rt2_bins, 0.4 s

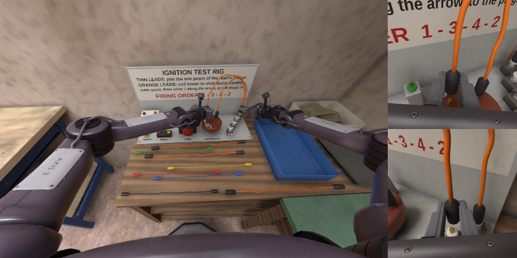R 732 -333 142, 77 48 -42, 52 -85 -1, 18. L 719 -117 162, 81 -40 -43, -44 -90 0, 19. Base. Head -3 48. Camera 136 -7 643, 66 -4 -75, -6 -100 0

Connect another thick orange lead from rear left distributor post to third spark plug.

0 128 129 128 128 128 128 254 129 129 128 128 128 128 254 128 128 128 128 128
